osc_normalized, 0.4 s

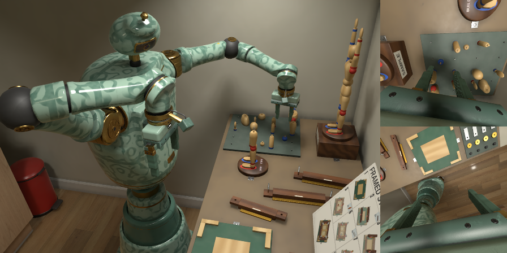R 299 -288 407, 0 0 -100, -1 -100 0, 110. L 514 412 159, 0 5 -100, -99 13 0, 46. Base. Camera 665 -896 953, -36 76 -54, 92 38 -7

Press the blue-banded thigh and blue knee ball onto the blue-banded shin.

[0.000, 0.000, 0.000, 0.000, 0.000, 0.000, -1.00, 0.180, 0.421, -0.208, -0.070, 0.016, -0.001, 0.16, 0.000, 0.000, 0.000]
